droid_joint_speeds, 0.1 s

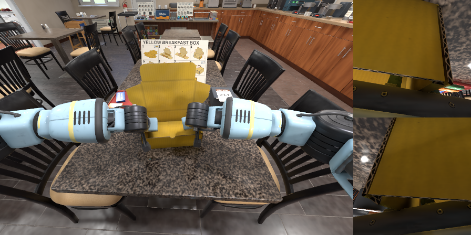R joints 114 22 -95 94 -136 83 -111, 627 -93 789, 58 -14 -80, -9 97 -24, 23. L joints 118 31 -100 104 48 -76 86, 602 135 787, 56 7 -82, -8 100 3, 28. Torso joints 318. Base. Head 0 44. Camera 220 0 1223, 72 0 -69, 0 -100 0

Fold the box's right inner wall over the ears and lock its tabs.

[-0.03, 0.04, 0.06, 0.02, 0.02, -0.12, 0.02, 0.82, 0.00, 0.00, 0.00, 0.00, 0.00, 0.00, 0.00, 0.74, 0.000, 0.000, 0.000, 0.00, 0.00, 0.00]
